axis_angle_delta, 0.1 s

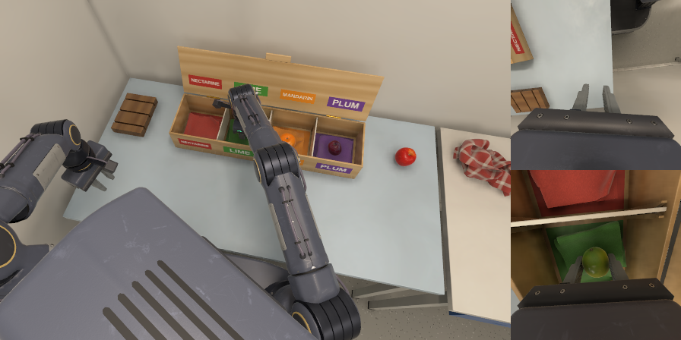R 638 105 46, 12 4 -99, 99 -1 12, 46. L 281 402 242, 0 -1 -100, -98 20 0, 26. Base. Camera 37 -58 1003, 42 8 -90, 19 -98 0

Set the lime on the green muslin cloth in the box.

right position: 0.0 0.0 -0.4; gripper: 4.3
left position: 0.0 0.0 0.0
base: 0.0 0.0 0.0
